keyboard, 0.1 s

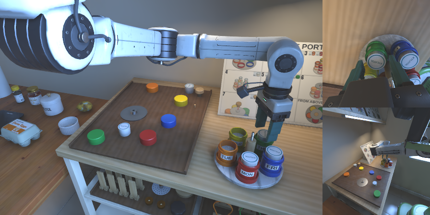R 292 433 532, 0 100 0, 12 0 -99, 56. Base. Camera 531, -3 54 84, 100 5 0

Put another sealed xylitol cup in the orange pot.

> a7 r12 w2
